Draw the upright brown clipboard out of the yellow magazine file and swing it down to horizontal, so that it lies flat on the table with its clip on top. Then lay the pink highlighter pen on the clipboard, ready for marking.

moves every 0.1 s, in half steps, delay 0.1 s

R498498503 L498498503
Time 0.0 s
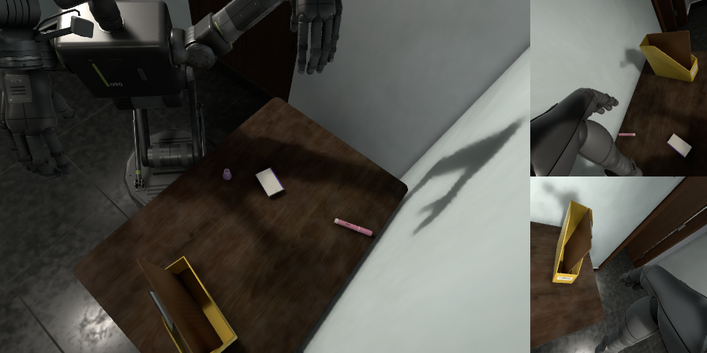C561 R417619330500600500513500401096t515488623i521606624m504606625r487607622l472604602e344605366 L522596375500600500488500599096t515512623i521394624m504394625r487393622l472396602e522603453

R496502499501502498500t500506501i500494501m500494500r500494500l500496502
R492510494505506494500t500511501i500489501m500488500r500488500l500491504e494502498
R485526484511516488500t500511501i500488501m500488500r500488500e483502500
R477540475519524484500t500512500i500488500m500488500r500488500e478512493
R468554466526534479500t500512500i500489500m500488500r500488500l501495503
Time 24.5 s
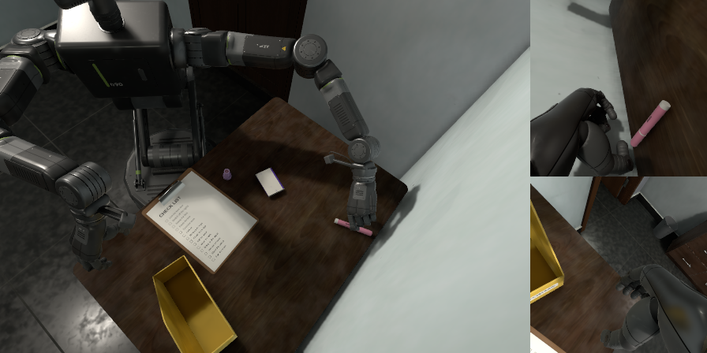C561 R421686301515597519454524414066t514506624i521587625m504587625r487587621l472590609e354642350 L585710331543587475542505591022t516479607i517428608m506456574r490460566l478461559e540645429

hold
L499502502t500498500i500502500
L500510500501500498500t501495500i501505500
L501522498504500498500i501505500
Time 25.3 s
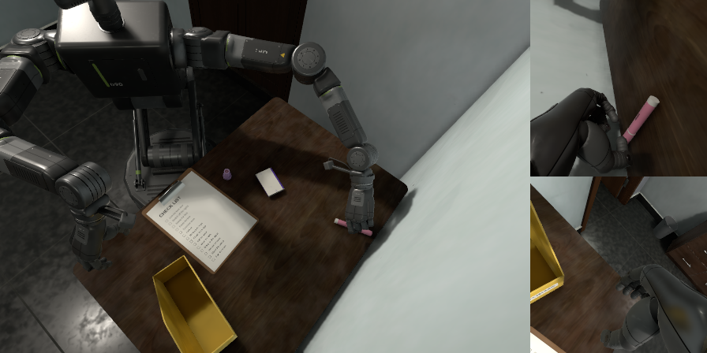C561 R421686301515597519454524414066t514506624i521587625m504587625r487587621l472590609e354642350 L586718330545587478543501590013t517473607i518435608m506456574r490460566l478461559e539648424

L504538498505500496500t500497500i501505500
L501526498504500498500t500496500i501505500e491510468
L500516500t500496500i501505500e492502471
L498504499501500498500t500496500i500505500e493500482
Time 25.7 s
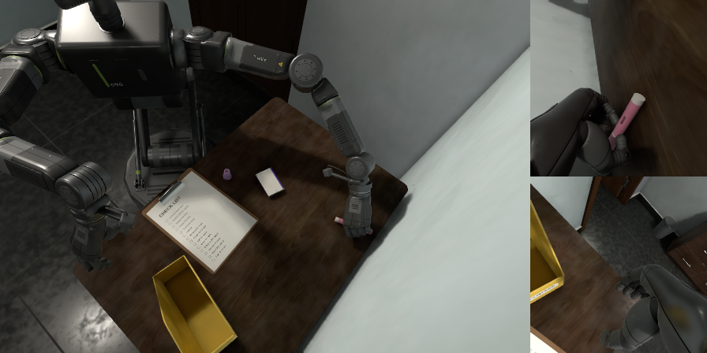C561 R421686301515597519454524414066t514506624i521587625m504587625r487587621l472590609e354642350 L587726329546587481543497590006t517470607i519441608m506457574r490460566l478461559e537651419

L499500502t501500499i500501499
Lt501497498i501503498m500500498r500500499l500500499
Lt501493496i501506496m500500497r500500497l501500497
Lm500500497
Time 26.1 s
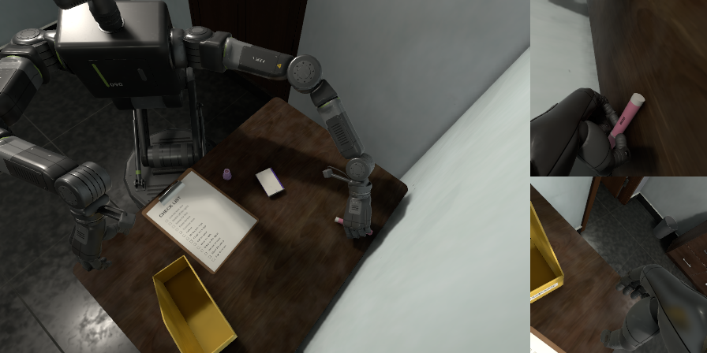C561 R421686301515597519454524414066t514506624i521587625m504587625r487587621l472590609e355642350 L587726329546587481543497590004t518469606i519442607m506456573r490460565l478461559e537651417

Li501507497m500500497r500500497
Lm500500497r500500497l501499497
Lm500500497
Lm500500497r500500497
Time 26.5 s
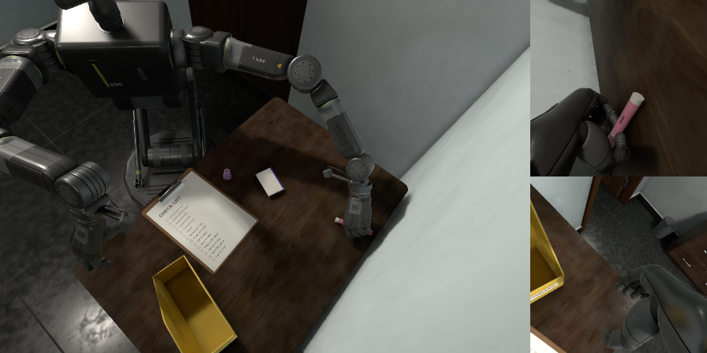C561 R421686301515597519455524414066t514506624i521587625m504587625r487587621l472590609e355642350 L587726329546587481543497590003t518467606i519442607m506456569r490460561l479460555e537651417

L495492504m500500497r500500497l500500498
L492482504
L488460503t500497498i501507497m500500497r500499497l500500498
L479436504500502500500t500499499i501504498m500500497l500499498
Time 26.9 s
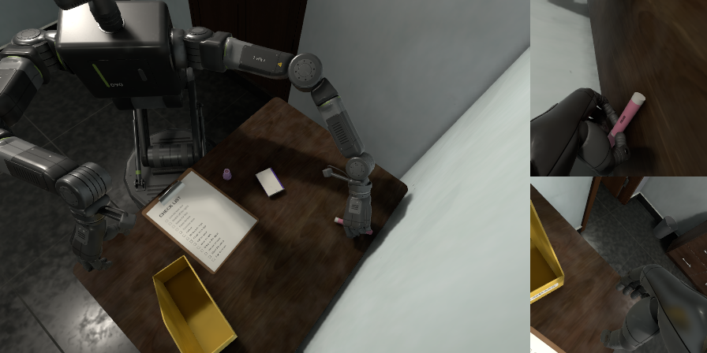C561 R421686301515597519454524414066t514506624i521587625m504587625r487587621l472590609e355642350 L587724329546587481543496590003t518467606i518442608m506456566r491460558l479460553e537650417

L466424505500504500500t500500499m500499498l500499499e506460532
L448426506500508500500m500499500r499498500l500499500
L428442508500516500500
L410464510500524500500m500500501r499499501l500500501
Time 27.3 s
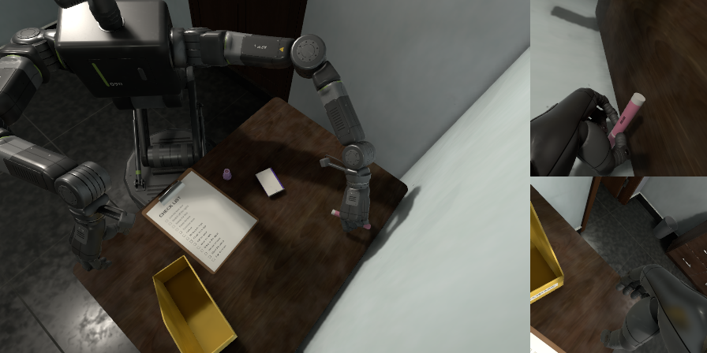C561 R421686301515597519454524414066t514506624i521587625m504587625r487587621l472590609e354641350 L579711329546586479547497588005t518468606i519442608m506455564r490458557l479459552e538641424

L397484510500528500500
L389494511500530500500t499498498e503490530
L386496511502532501500m500500499r500500499l500499499e501492521
L386498511502532501500e501496518
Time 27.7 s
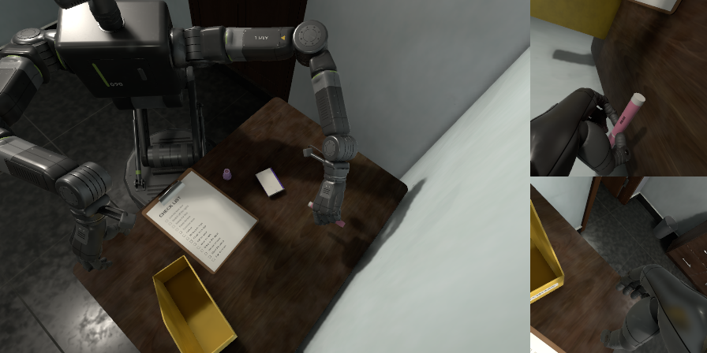C561 R421686301515597519455524414066t514506624i521587625m504587625r487587621l472590609e355642350 L558708331541586470564497577004t518468606i519442608m506456565r490458558l478459552e539638433

L386498511500532500500t500498499i500505498e501498508
L385500513500534500500t500499499i500504498e501500506
L386496511500534500500t501498499e500500500
L389498511500532503500t500499499e498494493
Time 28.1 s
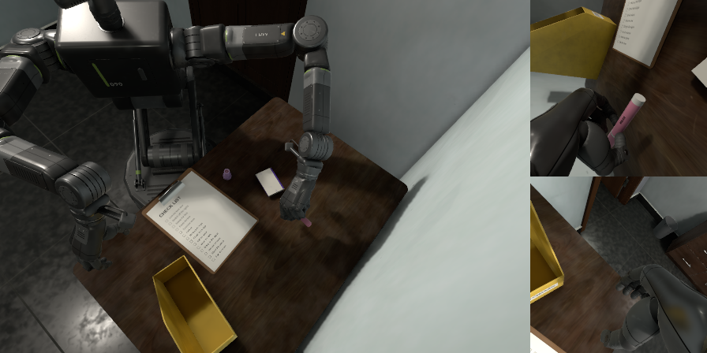C561 R421686301515597519454524414066t514506624i521587625m504587625r487587621l472590609e355641350 L534708332533586462580496560004t517468606i518442608m506456564r490458557l478458551e539636435

L389498511502532501500t500498499i501505498e496494485
L387498510500532500500t500499499i501504499e494490478
L386498511500534500500m500500501l501501501e493490472
L386498511499534502500r500500501e491490466
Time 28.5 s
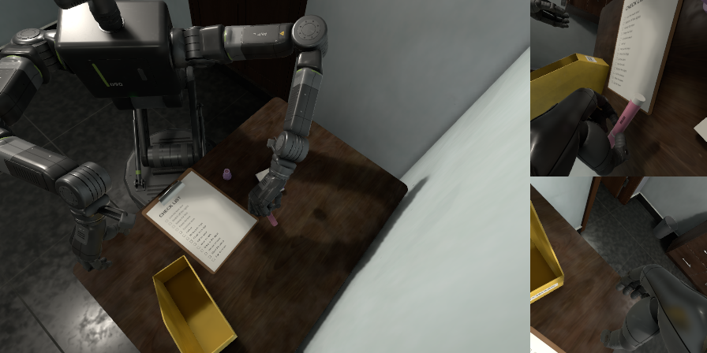C561 R421686301515597519454524414066t514506624i521587625m504587625r487587621l472590609e355642350 L511708333524586456591496541004t518468606i519442608m506456564r490458557l478458551e538634433

L387498510499532502500i501504498
L389502511500532500500t500498498i501505497
L396508509502530501500i501504497m500500499r500499499l500499499
L407522507500524503500i500505497
